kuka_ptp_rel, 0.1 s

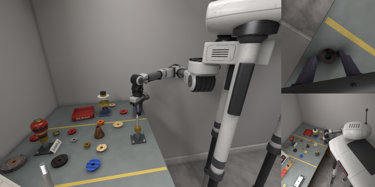R joints 62 88 -93 132 -93 89 75, 592 28 18, 0 0 -100, 8 100 0, 51. Torso joints 635. Base. Camera 192 670 421, 48 -81 -33, -87 -50 -2

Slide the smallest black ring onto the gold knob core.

PTP_REL {A1 0.05, A2 -0.06, A3 -0.13, A4 0.10, A5 -0.13, A6 -0.07, A7 0.06}
